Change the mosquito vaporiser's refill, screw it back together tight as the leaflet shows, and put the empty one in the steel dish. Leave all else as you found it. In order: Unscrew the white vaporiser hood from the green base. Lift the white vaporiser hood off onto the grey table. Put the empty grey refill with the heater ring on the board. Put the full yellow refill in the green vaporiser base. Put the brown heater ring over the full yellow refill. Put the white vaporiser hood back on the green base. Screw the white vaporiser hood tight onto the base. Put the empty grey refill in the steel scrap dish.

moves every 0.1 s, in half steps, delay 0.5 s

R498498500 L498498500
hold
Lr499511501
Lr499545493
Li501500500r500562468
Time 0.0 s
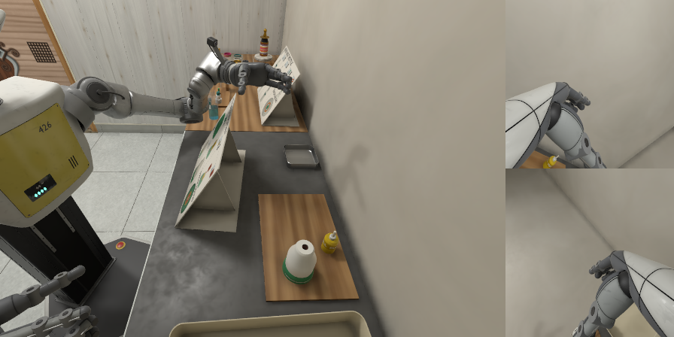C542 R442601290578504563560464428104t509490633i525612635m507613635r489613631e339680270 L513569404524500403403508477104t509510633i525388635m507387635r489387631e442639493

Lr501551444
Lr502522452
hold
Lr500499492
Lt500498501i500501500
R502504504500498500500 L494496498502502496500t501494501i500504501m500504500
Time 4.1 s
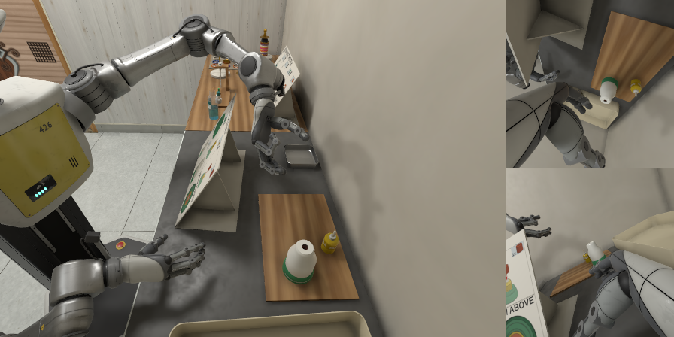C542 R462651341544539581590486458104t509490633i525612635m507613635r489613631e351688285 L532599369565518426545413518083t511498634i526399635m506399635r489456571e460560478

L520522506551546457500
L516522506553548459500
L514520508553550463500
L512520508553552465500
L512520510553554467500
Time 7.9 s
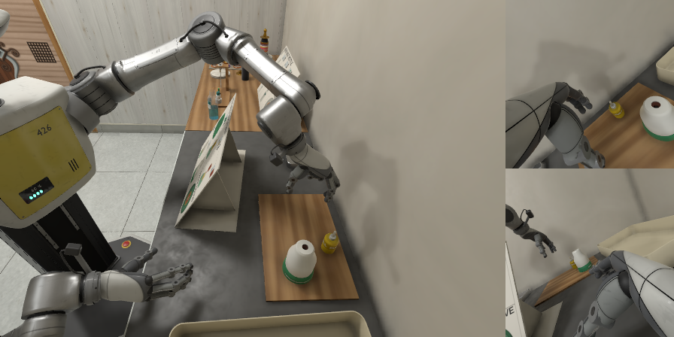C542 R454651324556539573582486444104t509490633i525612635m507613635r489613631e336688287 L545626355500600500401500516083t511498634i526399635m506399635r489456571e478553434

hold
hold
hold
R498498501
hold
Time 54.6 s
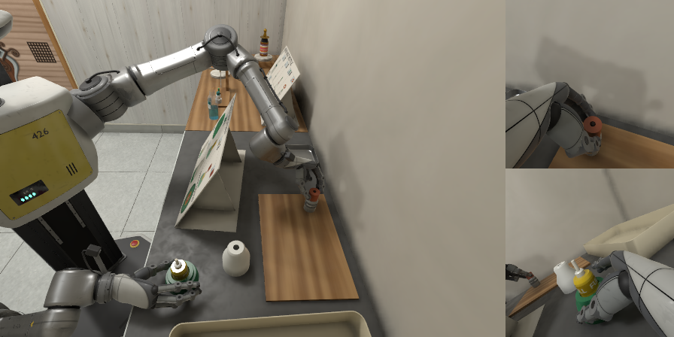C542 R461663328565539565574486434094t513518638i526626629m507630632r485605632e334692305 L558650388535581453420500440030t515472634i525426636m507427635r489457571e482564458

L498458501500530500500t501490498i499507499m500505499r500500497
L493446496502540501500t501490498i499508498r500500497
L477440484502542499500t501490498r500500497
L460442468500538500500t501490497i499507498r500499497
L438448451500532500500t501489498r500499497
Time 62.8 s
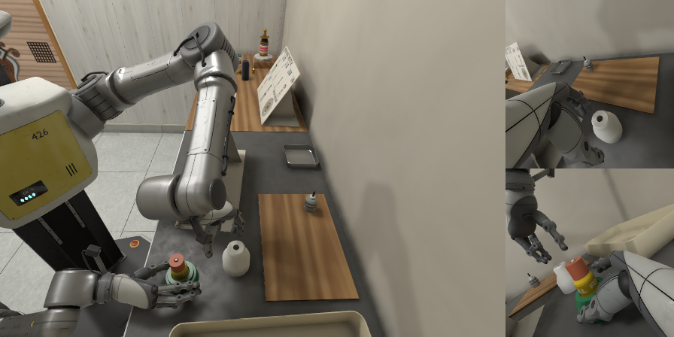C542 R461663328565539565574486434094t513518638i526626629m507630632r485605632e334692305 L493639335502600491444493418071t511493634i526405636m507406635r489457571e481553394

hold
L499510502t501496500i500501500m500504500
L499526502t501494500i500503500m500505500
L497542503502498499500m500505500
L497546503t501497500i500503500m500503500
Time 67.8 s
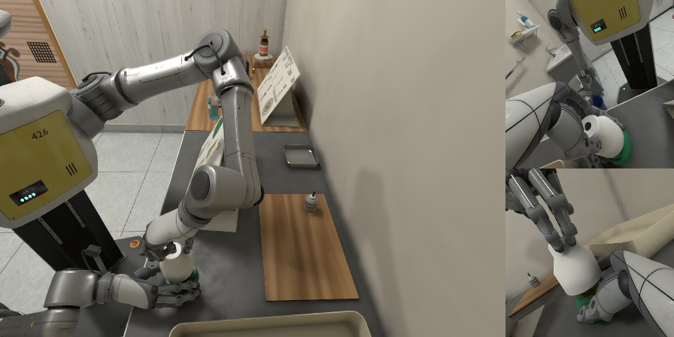C542 R461663328565539565574486434094t513518638i526626629m507630632r485605632e334692305 L463637327500600501596500528040t514477634i525422635m506420635r489453560e485555409

Lt498479495
L498504501t498479495
L498508501t498475493i499509498m499515495
L498514501t499472492i499511498m499516495
L498518501t499470491i499512497m499518494
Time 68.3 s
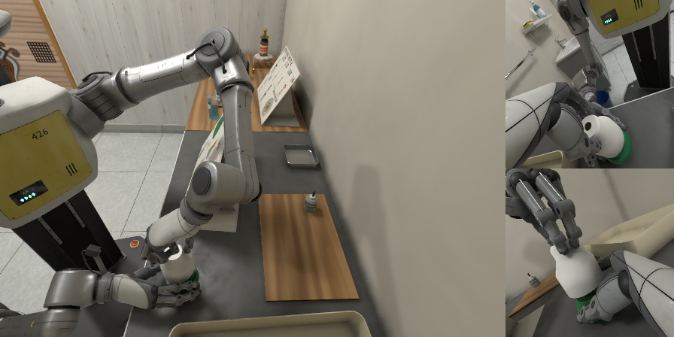C542 R461663328565539565574486434094t513518638i526626629m507630632r485605632e334692305 L463637327500600500594500534041t514477634i526421635m507420635r489453560e485555411

L500520500t499470491
L500518500t499470491
L498512501t499470491i498511498
L498506501t498473493i498509499m500516495
Lt498477494i498507499m500514496
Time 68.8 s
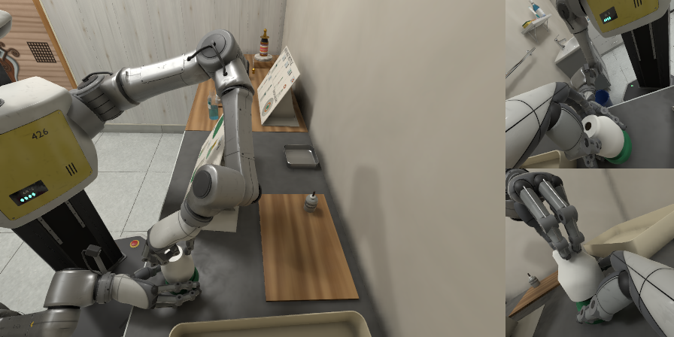C542 R461663328565539565574486434094t513518638i526626629m507630632r485605632e334692305 L462640327500600500594500533040t514477634i526422635m507420635r489453560e486557410

Lt498474493i498509498m499515495
Lt499471492i498510498m499517495
Lt499469491i499511498
L498504501500502500500t499469491
L498504501500524500500t499469491
L498504501501552498500t499469491m500517494
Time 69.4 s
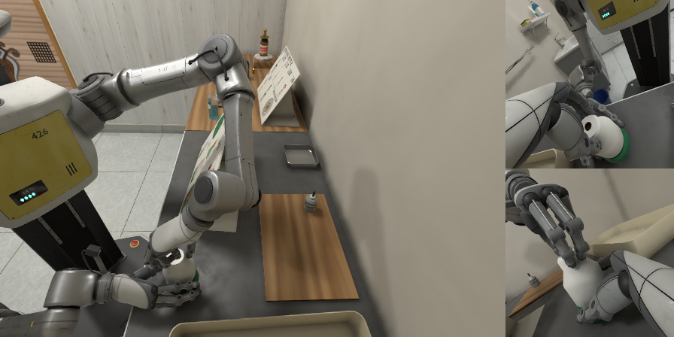C542 R461663328565539565574486434094t513518638i526626629m507630632r485605632e334692305 L463643327500600500594500533040t514478634i526422635m507421635r489453560e487559410

L499504498501582498500t499469491
L499504498502604499500t499469491
L499504498502614499500t499469491e473514395
L498504501501616498500t499469491
L498504501501616498500t499469491
L498504499503616497500t499469491m499517495e457488421
L498504499503616497500t499469491
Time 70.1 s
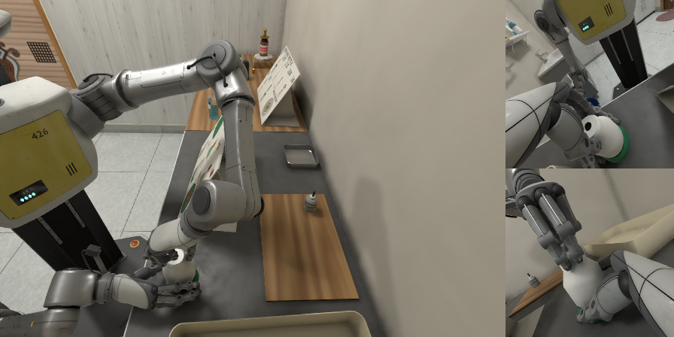C542 R461663328565539565574486434094t513518638i526626629m507630632r485605632e334692305 L463643327500600499600500492040t514477634i527422635m507421635r489453560e485562397

L498504499501618498500t499469491
L498504501501616498500t499469491
L498504501501616498500t499469491e471464479
L498504501501616498500t499469491
L496504501501616498500t499469491
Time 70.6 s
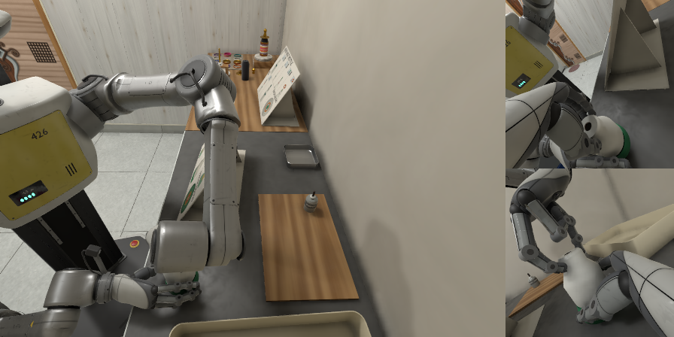C542 R461663328565539565574486434094t513518638i526626629m507630632r485605632e334692305 L463643326499600499554499416040t514478634i527423635m507421635r489453560e479561380

L496504501499616498500t499469491
L499504502499616498500t499469491e500462535
L499504502500616500500t499469491
L497504503502616499500t499469491
L499504502500616500500t499469491e524480576
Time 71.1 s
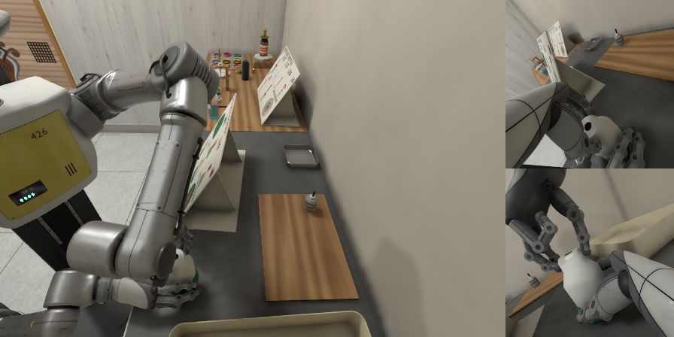C542 R461663328565539565574486434094t513518638i526626629m507630632r485605632e333692305 L463643326500600499456499410040t514478634i527423635m507421635r489453560e471553373

L499504504500616500500t499469491
L497504505500616500500t499469491
L499504504498616501500t499469491e535508611
L500504506498616501500t499469491
L498506507498612501500t499469491e511498582
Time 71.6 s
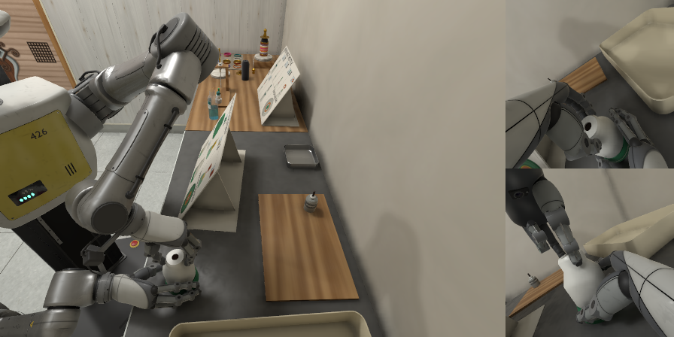C542 R461663328565539565574486434094t513518638i526626629m507630632r485605632e334692305 L463644325500600500400500502040t514477634i527423635m507421635r489453560e473542388

L499506504499592502500t499469491
L499504504499570502500t499470491
L501504502498544501500t499470491
L502504501t499470491e508512508
Lt499469491e504506501
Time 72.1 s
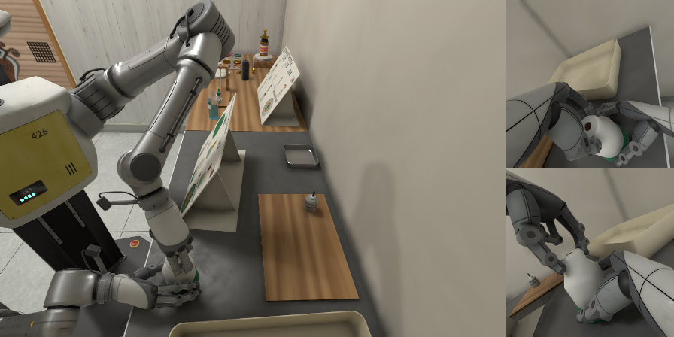C542 R461663328565539565574486434094t513518638i526626629m507630632r485605632e334692305 L462644326501600501450500587040t514477634i527423635m507421635r489453560e479541412

L500504500t499469491i498511497
L498500501t499469491
Lt499469491
Lt499469491
Lt499469491
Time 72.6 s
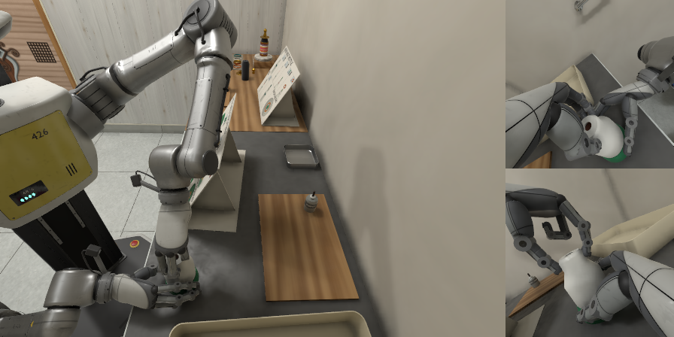C542 R461663328565539565574486434094t513518638i526626629m507630632r484605632e334692305 L462644326501600500492500600040t514477634i527422635m507420635r489453560e479541417

Lt499469491
L498498501t499470491
Lt499469491
Lt499470491
Lt499469491
L498500501t499480496i499507499m500512497
L500502500500504500500t500495500i500502500m500503500
L500504500500506500500t500501500i500499500m500499500
hold
Li500499500m500499500
Lt500500499i500499500m500499500
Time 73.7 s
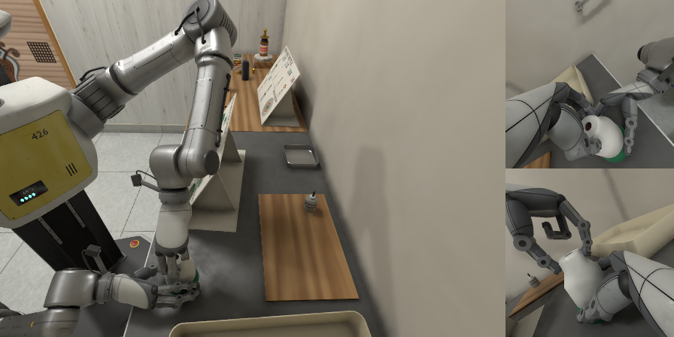C542 R461663328565539565574486434094t513518638i526626629m507630632r484605632e334692305 L462644326500600500492500600040t514478634i526422635m507420635r489453560e479541417

L498500501500494500500t500503500i500496500m500496500
L496502501500476500500t499507500i499492500m500493500r500502504e494492487
L496500501500456500500t499506500i499494500m500495500r500503507
L498498499500434500500t500502500m500499500r500503507e492490463
L499496496499416498500r500501506
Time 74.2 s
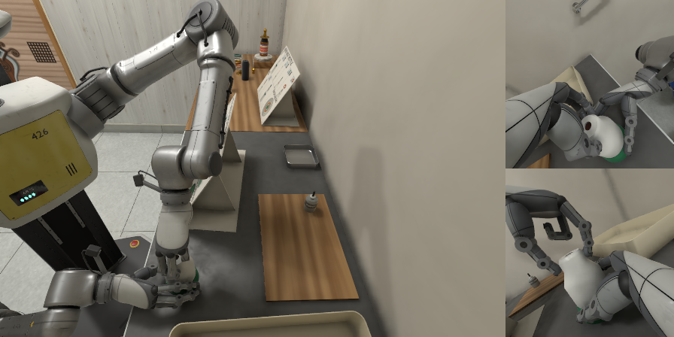C542 R461663328565539565574486434094t513518638i526626629m507630632r484605632e334692305 L462644326500600500494500600045t514480634i527420635m507418635r489453560e480543418

L499496496499404498500r500500504e485496423
L499498496501396498500
L499498496501394498500
L499498498501394498500r500500501e466504395
L500498500501392498500
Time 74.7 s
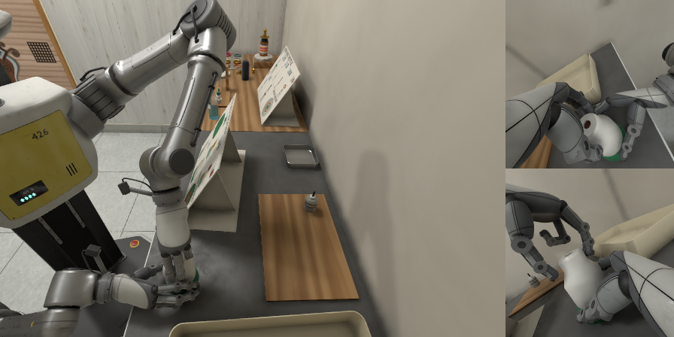C542 R461663328565539565574486434094t513518638i526626629m507630632r484605632e334692305 L462645326499600500452500588056t513485634i526413635m507413636r489456568e478541411

L499498502501392498500
L499500502502392499500
L501500502502394499500e482530436
L501500502502394499500
L499498502502394499500
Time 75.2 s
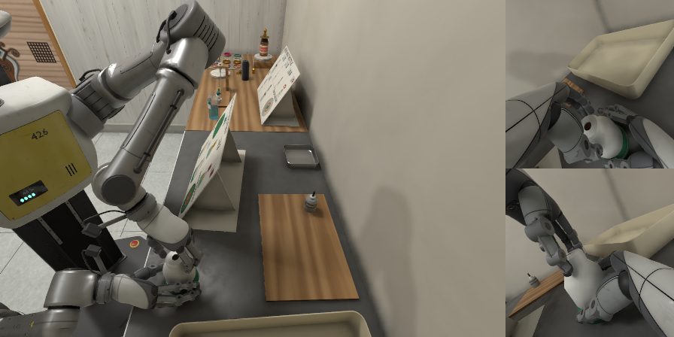C542 R461663328565539565574486434094t513518638i526626629m507630632r485605632e334692305 L463644325499600499403500523056t513485634i526413635m507413636r489456571e473540392

L499500502501394502500
L499502504501394502500e515544486
L499500504501394502500
L499498502501392502500
L501500504501394502500
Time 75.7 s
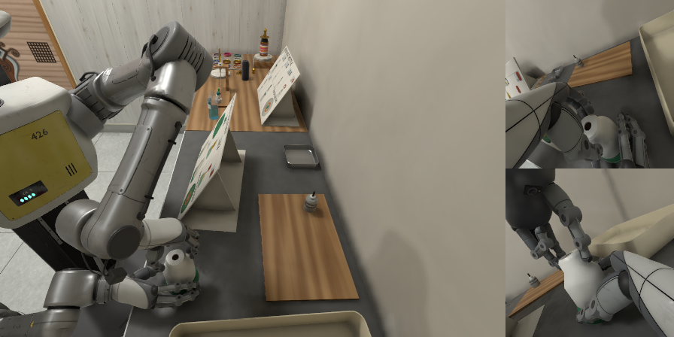C542 R461663328565539565574486434094t513518638i526626629m507630632r485605632e334692305 L463644325501600499432500426056t513485634i526413635m507413636r489456571e469548374

L499500504501394502500e532530533
L499498504498394501500
L499498502498392501500e543528563
L499498502499392502500
L499500504499392502500
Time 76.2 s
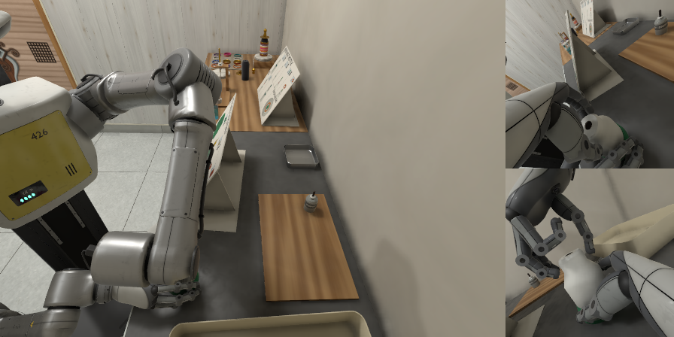C542 R461663328565539565574486434094t513518638i526626629m507630632r485605632e334692305 L463644326501600500520500402056t513485634i526413635m507413636r489456571e474558374

L497498503497394503500
L497496503496394501500e524490593
L497496503497402503500
L496496501497420503500
L498498501499446502500
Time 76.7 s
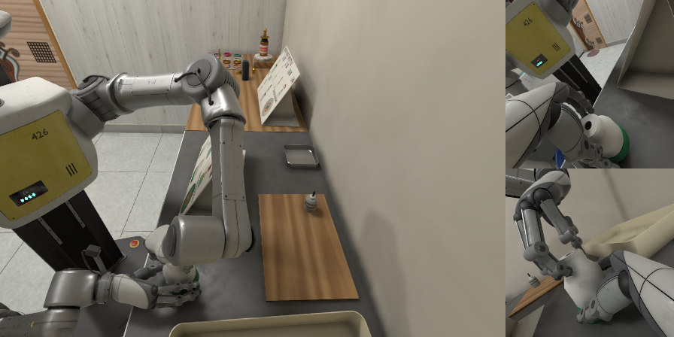C542 R461663328565539565574486434094t513518638i526626629m507630632r485605632e334692305 L463645326501600501592499460056t513485634i526413635m507413636r489456571e483563390

hold
L498498501498494501500
hold
L498498501m500501500
L498496501500502500500t501496500i500504500m500504500
